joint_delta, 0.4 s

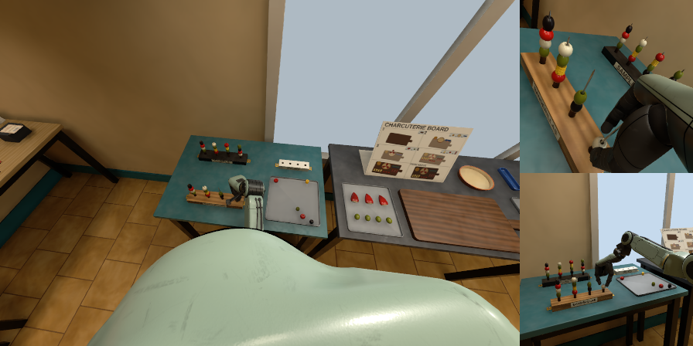R joints 19 -1 104 22 -72 -23, 550 -55 83, -1 14 -99, 99 10 0, 14, tips 20 32 148, 21 77 150, 8 54 77, -14 52 68. Torso joints 779. Base. Camera 97 -24 927, 53 -19 -83, -34 -94 0

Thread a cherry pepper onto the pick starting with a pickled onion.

R539543556519386492506t499497500i499506499m500498509r500496512 B500500500
